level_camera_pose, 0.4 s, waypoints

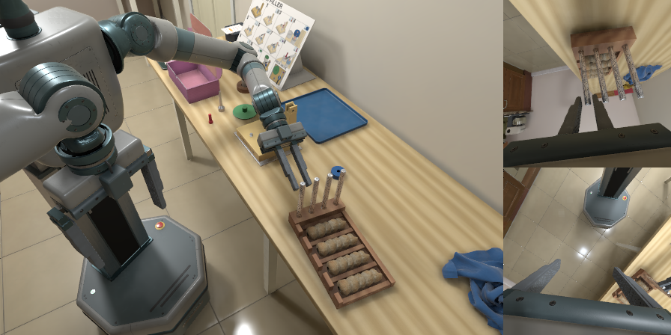R -220 475 319, 0 100 0, 56 0 83, 128. L 115 687 596, 34 44 -83, 93 0 38, 26. Base. Camera 872, -2 72 69, 100 3 0
R445619330500600500556500583128 L529672399534544417593500538026 B500500500

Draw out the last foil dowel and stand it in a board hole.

L527663402532552421593500538026
